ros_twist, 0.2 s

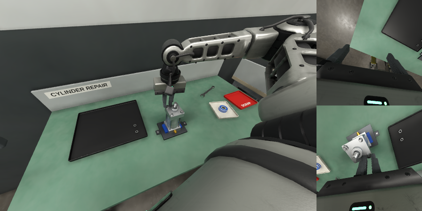R 363 -257 160, 0 0 -100, 42 91 0, 14. L 395 257 253, 0 0 -100, 0 -100 0, 110. Base. Head -33 45. Camera 108 -44 478, 59 -39 -71, -54 -84 0

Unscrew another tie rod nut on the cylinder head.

right_twist: {linear: {x: 0.003, y: 0.009, z: 0.000}, angular: {x: 0.00, y: 0.00, z: 2.04}}
right_gripper: {position: 0.000}
left_twist: {linear: {x: 0.000, y: 0.000, z: 0.000}, angular: {x: 0.00, y: 0.00, z: 0.00}}
left_gripper: {position: 0.110}
cmd_vel: {linear: {x: 0.000, y: 0.000}, angular: {z: 0.00}}
head: {pan: 0.00, tilt: 0.00}
